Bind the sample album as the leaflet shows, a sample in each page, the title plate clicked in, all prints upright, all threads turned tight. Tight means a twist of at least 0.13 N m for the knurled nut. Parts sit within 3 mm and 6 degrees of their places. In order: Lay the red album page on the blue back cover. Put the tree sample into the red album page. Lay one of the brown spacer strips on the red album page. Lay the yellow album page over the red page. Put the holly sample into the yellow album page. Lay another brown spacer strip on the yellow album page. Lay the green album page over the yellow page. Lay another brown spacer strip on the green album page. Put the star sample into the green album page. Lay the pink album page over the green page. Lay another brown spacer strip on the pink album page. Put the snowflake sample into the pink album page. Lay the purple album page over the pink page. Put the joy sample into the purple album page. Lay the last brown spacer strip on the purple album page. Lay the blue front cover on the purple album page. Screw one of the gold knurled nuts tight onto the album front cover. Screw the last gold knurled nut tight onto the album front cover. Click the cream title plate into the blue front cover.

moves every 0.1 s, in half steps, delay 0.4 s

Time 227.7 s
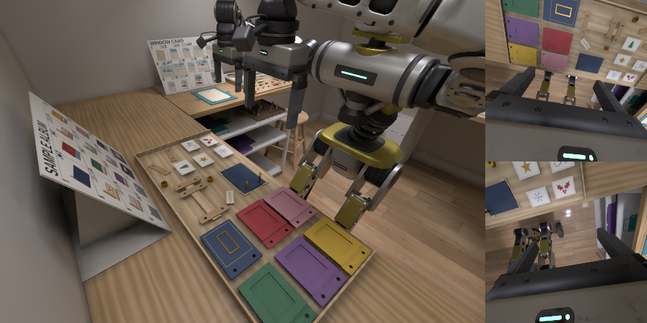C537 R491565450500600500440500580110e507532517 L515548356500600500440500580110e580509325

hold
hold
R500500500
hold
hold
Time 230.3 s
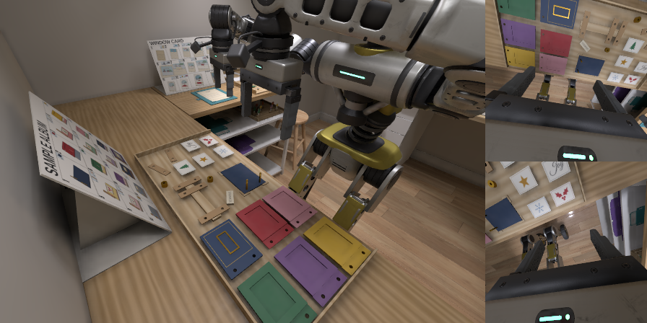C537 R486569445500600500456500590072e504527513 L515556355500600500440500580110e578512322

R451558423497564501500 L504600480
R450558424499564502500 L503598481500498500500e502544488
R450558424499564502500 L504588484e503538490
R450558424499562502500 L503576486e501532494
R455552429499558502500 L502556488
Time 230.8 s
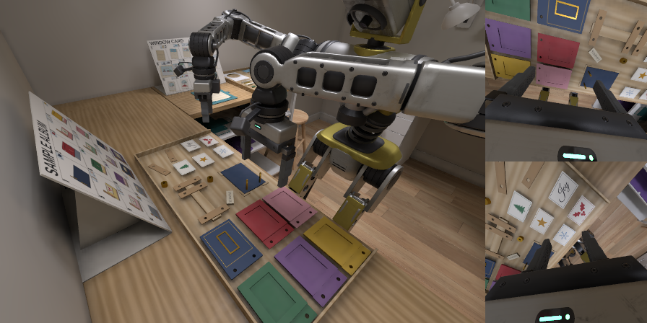C537 R474585425501600501512499599059e492522494 L516582350500600500439500579110e579525315

R460546436499552502500 L502536492500498500500
R469534453497540501500 L502516497
R480522470497526501500 L500506500
R490510485499514502500
R496502495
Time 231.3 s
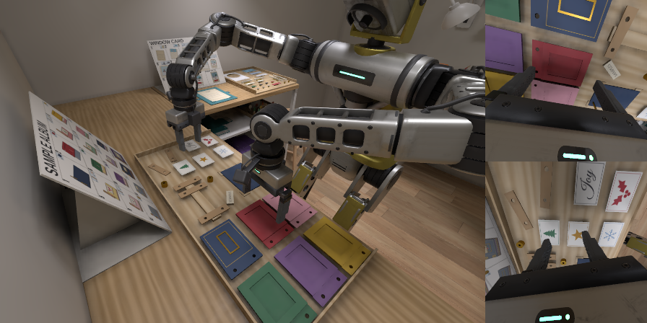C537 R461601405500600501563499578059e485524469 L517604346500600500438500579110e579535313

hold
hold
hold
hold
L501516498
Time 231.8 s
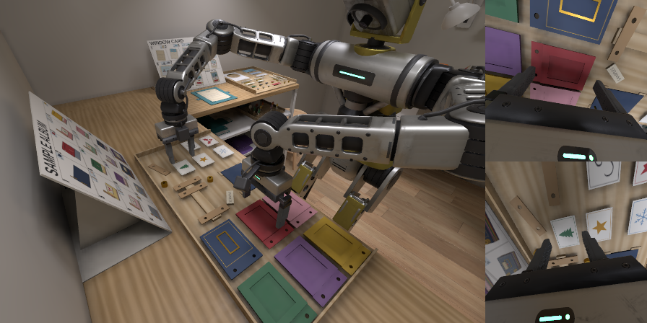C537 R457606398500600500578500562059e484528460 L517606345500600500438500578110e579536313

L501534498
L501540498
L500532500
L498518499
L500508500
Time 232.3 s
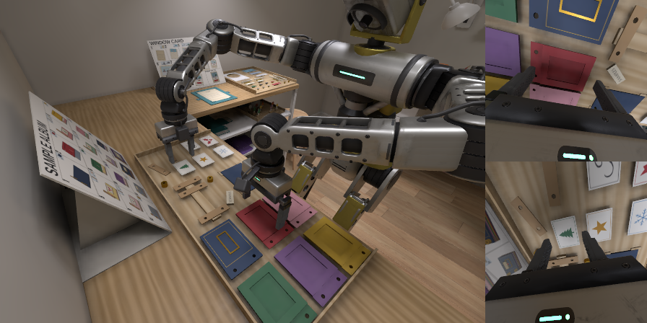C537 R456606398500600500578500562059e484528461 L517608345500600500438500578110e579537313

L500502500
hold
L500500500500500500487
hold
hold
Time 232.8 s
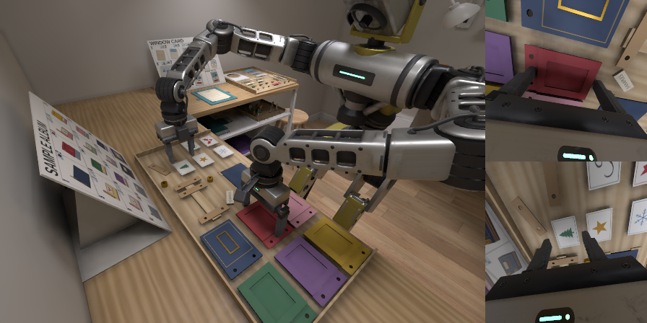C537 R456606398500600500578500562059e484528461 L517614345500600500438500578110e579540313

hold
L500496500
L500482500
L499462502
L495448518
L490446535
L484466558
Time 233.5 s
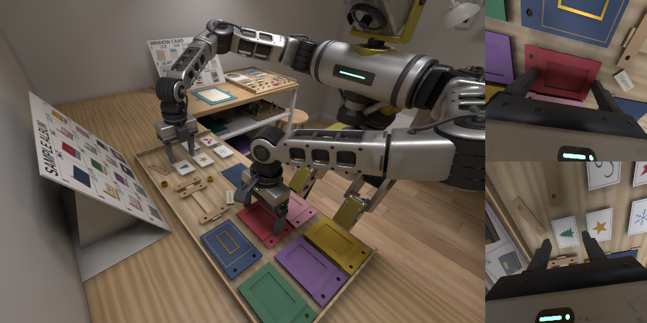C537 R456606398500600500578500562059e484528461 L517614345500600500438500578102e579540313

L477486574
L474500588
L470502595
L471504598
L473504595
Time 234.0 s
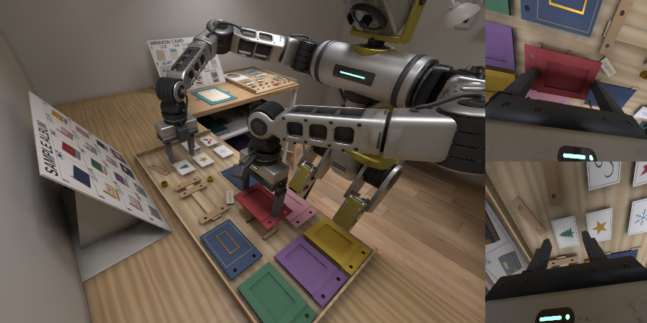C537 R456606398500600500578500562059e484528461 L515603350500600500438500578102e576535316

L475504587
L476502576
L482502557
L490502535
L496500516
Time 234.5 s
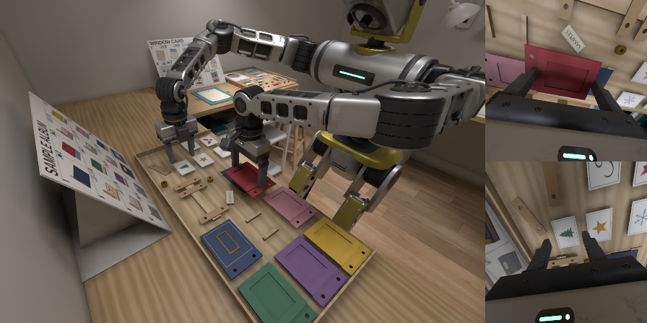C537 R456606398500600500578500562059e484528461 L508603377501600500438501578102e562536331

L499500506
hold
hold
hold
R501512498 L498506499
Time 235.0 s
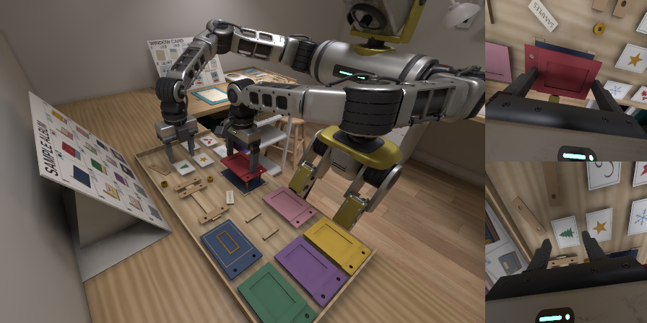C537 R456606398500600500578500562059e484528461 L504604390500600500438500578102e556537342

R502522497 L498514499
R502528497 L498522499500502500500e498504503
R502526497 L500526500
R501522498 L500532500
R501518498 L500536500
R500514500498500499500 L500530500
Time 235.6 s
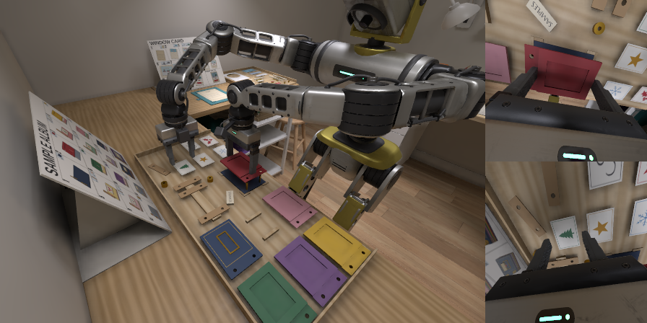C537 R457608398500600500578500562059e484529460 L503605390500600500438500578102e556538342

R500510500 L500520500
L500510500
R500502500 L500506500
hold
R500500500500500500488 L500500500500500500510
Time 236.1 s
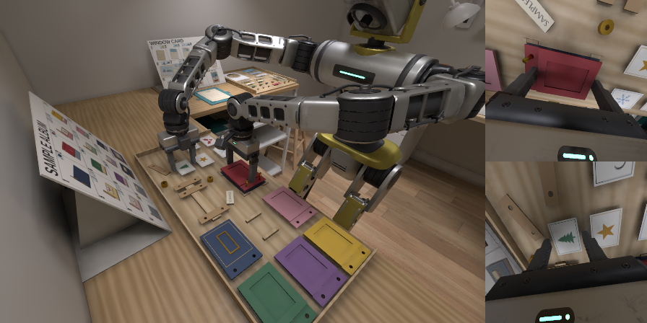C537 R457614397500600500578500562059e483532459 L503613390500600500438500579102e555542343

hold
hold
hold
R502492501 L500488500
R503476499 L500470500
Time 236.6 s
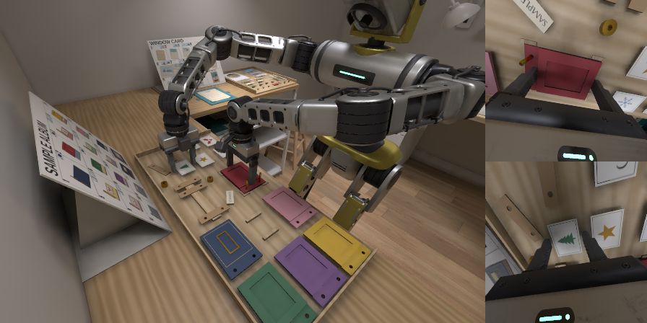C537 R457615398500600500578500562057e483532459 L503615390500600500438500579110e555543343

R513466498 L505452496
R528470495 L509444489
R547480494e503476502 L521454475
R563488489e504476500 L537474459
R578496486e505476498 L554492441
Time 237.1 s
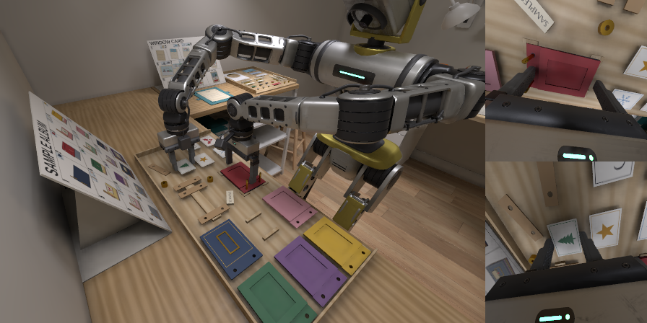C537 R457612398500600500578500562050e483531459 L503612390500600500438500579110e555541342

R586500486e504484493 L565500428
R590500486e504486489 L570504422
R591502484 L571504421
R588504485 L571504421
R583504487 L571506421500500500500
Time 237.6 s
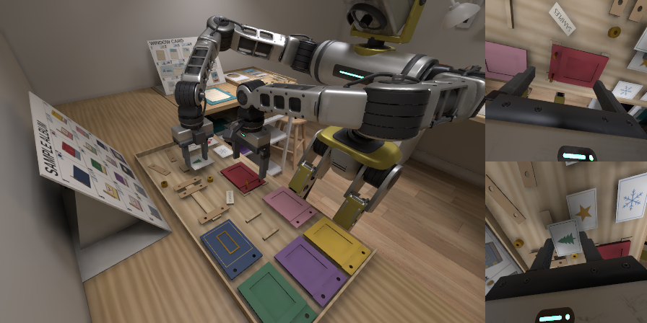C537 R471607395500600500578500562050e485525460 L511602381500600500438500579110e562535332

R573506488 L573506422
R558512491 L573506422e592496450
R538520494 L571506421e594496458
R520528497 L570506422e597502465
R507524499 L569506426e598504472
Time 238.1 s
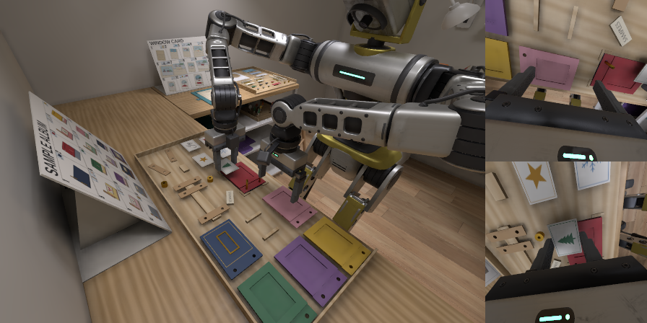C537 R494608391500600500578500562050e486521456 L530604360499600500438499579110e582533312

R503512499 L563506432
L550504443
L536502460
L520502477
L508502490
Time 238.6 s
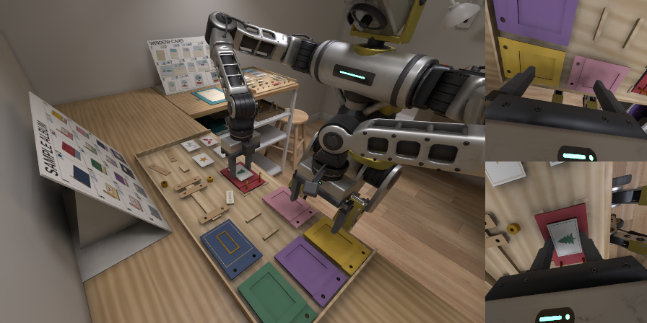C537 R503613390500600500578500562050e486523450 L549605340499600500438499579110e608534301

hold
L500500500
hold
hold
R499502502
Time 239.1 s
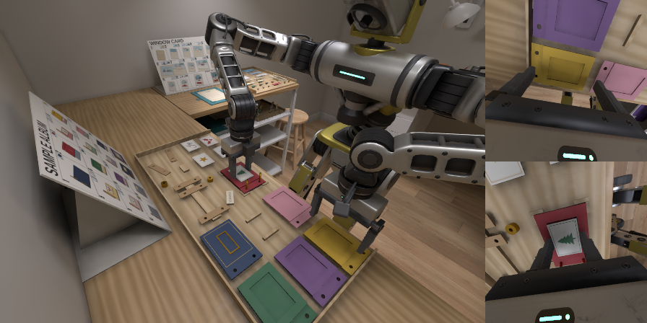C537 R503614390500600500578500562050e486523450 L557606330499600500438499579110e621535299

R499504502
hold
R500502500502502501510
R500502500502500501509
R500502500500500500500
R500500500
R500488500
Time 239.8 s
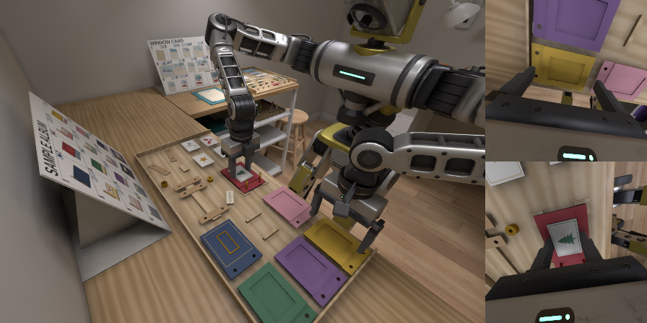C537 R503614390500600500578500562050e486523450 L557606330500600500438500579110e620535299

R500470500
R498454495
R495446488e509472500
R489456471500500500534
R480476450
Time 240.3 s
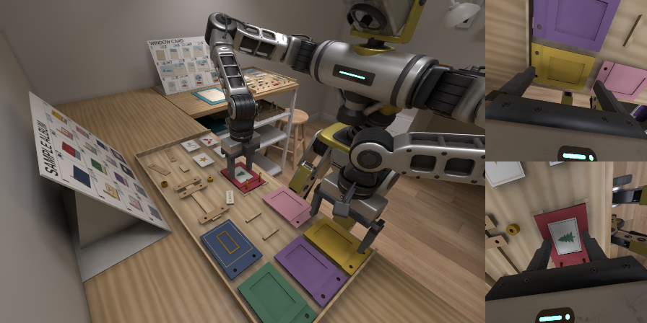C537 R503613390500600500579500562059e486523450 L557606330500600500438500579110e620535299

R471494429
R465502414
R461506405
R459508404500498500500
R463510411
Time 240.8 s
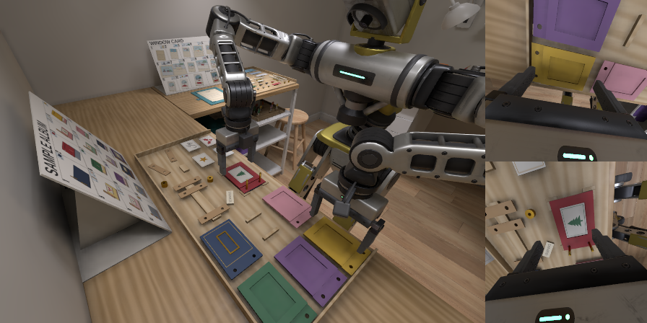C537 R500603382500600500579500562093e488518448 L557606330500600500438500579110e620535299

R466512417
R472512432
R481508453
R487504474
R494502490
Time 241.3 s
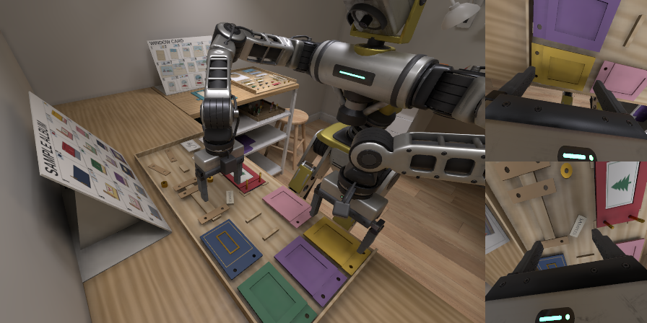C537 R490604358501600501578499562093e493527428 L557606330500600500438500579110e620535299

hold
R500500500
hold
R498510499
R500528500
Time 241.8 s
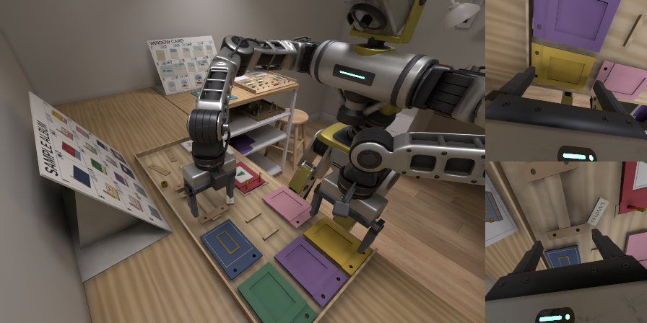C537 R486606349500600500578500562093e498534418 L557606330500600500438500579110e620535299

R500538500
R500536500
R500526500
R500514500
R500504500
hold
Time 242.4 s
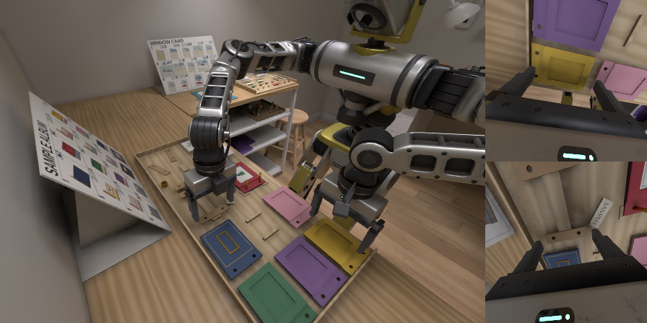C537 R486611349500600500578500562093e498536417 L557606330500600500438500579110e620535299

R500500500500502500489
R500500500
R500500500500500500500
hold
R500498500
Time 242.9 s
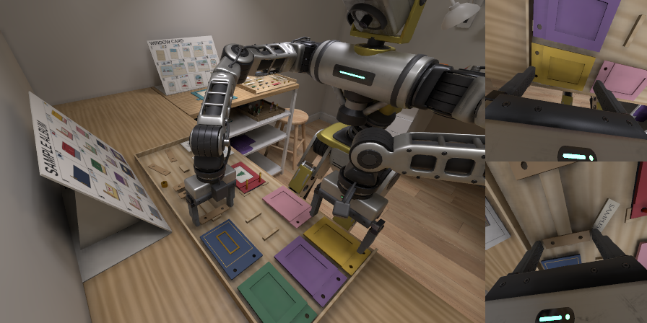C537 R486614349500600500578500562093e498538417 L557606330500600500438500579110e620535299

R500480500
R503460504
R514446517e490450522
R527448533e482444536
R543466551
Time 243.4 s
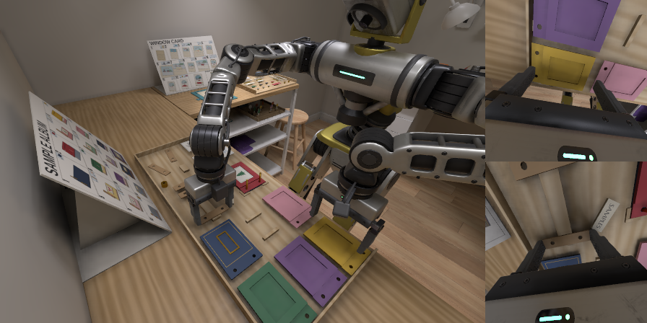C537 R486614349500600500578500562085e498538417 L557606330500600500438500579110e620535299

R554488567
R562502578
R565504582
R563504576
R554504567e493476537
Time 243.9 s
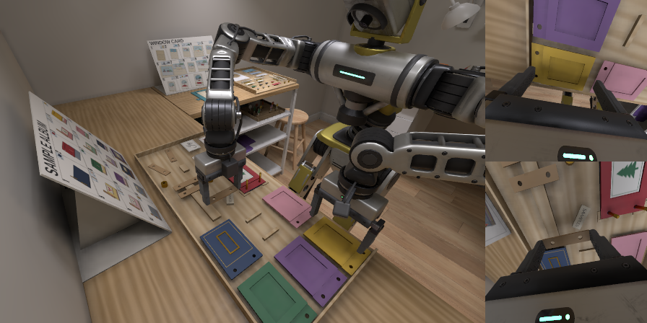C537 R493603357500600500578501562085e495527424 L557606330500600500438500579110e620535299

R541504550e497480526
R527502533e498488515
R514502517
hold
hold
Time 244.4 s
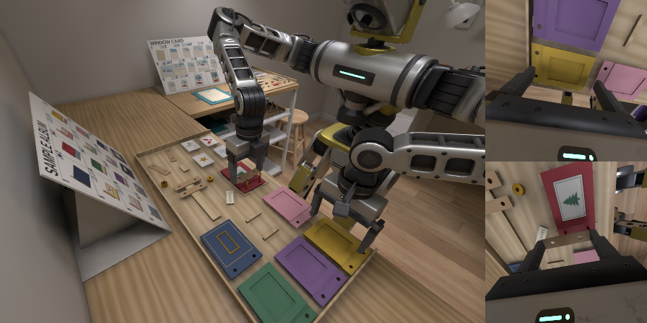C537 R509604376500600500578500562085e490519439 L557606330500600500438500579110e620535299

hold
R507504492 L500510500
R512510486 L502520501
R509516489 L502526501500498500500
R503520495 L500524500
R500530500 L500520500
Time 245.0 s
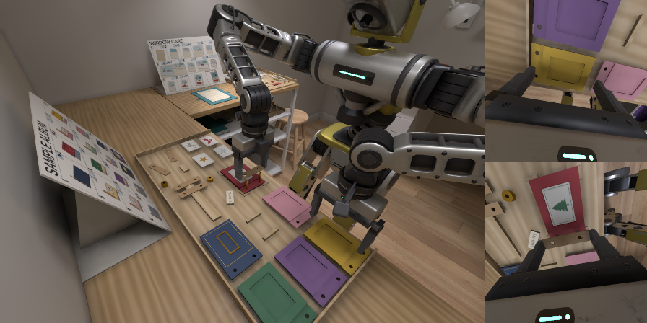C537 R511604380500600500578500562085e490517441 L557606330500600500438500579110e620535299

R500540500 L500518500
R500536500 L500514500
R500524500 L500508500
R500512500 L500504500
hold
